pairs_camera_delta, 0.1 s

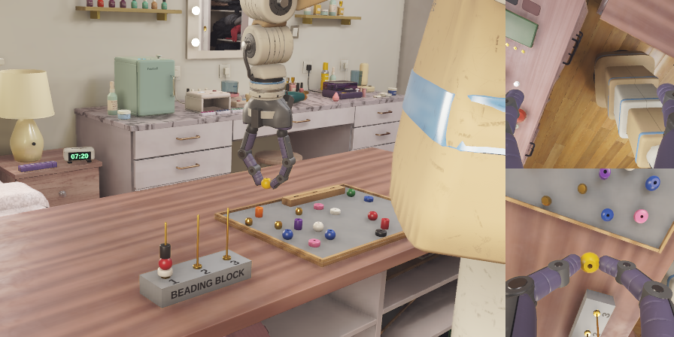R 25 19 1073, 0 95 31, 84 17 -51, 14, tips 0 -16 146, 0 15 146. L -262 -20 453, -3 97 25, 35 -22 91, 126, tips 0 75 146, 0 -74 147. Base. Camera 410, 4 -97 -25

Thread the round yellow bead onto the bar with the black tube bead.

R: position x=-32 y=+0 z=-48 rotation rx=+0.2 ry=-7.7 rz=-2.0 grip=-14 thumb thumb_x=+0 thumb_y=+4 thumb_z=-2 index index_x=+0 index_y=-7 index_z=-3 | L: position x=+0 y=+0 z=+0 rotation rx=+0.1 ry=+0.0 rz=+0.0 | base forward=+0 left=+0 turn_left=+0.0
